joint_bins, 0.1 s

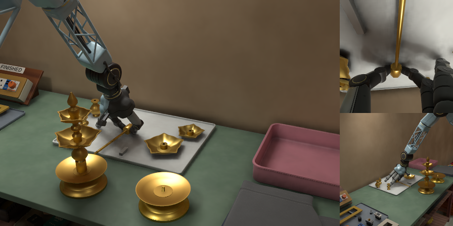R joints -33 48 -5 100 18 8 -96, 758 385 31, 37 19 -91, -33 94 7, 22, tips 0 -25 175, 30 107 171, 0 21 177, -30 111 168. Torso joints 487. Base. Camera 47 -746 780, 55 69 -46, 78 -63 -2

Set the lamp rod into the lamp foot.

128 125 127 127 126 137 128 13 128 128 128 128 128 128 128 128 128 128 126 129 128 128 128 128
